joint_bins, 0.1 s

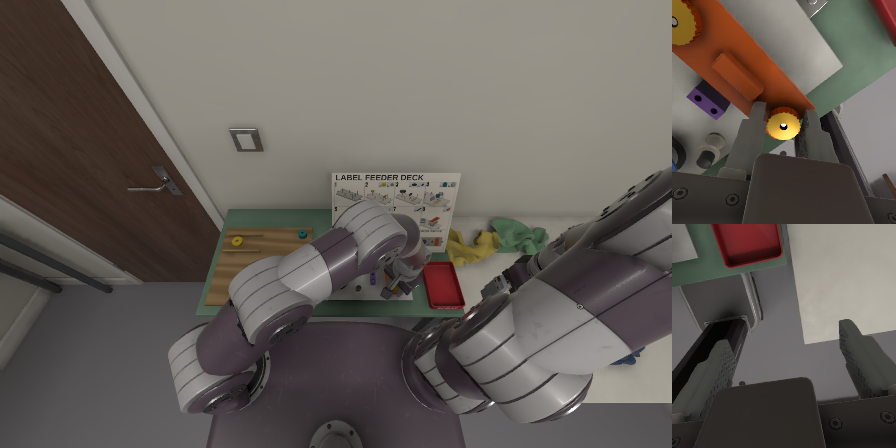R joints 54 -5 28 122 0 34 -54, 215 -407 1110, 0 0 -100, 0 -100 0, 94. L joints -57 50 20 80 0 29 5, 303 -189 928, 0 0 -100, -79 -61 0, 32. Torso joints 826. Base. Head 0 55. Camera 13 -3 1691, 57 0 -82, 0 -100 0

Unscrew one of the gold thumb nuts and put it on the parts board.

128 128 128 128 128 128 128 255 128 128 128 127 127 130 84 88 128 128 128 128 128 128
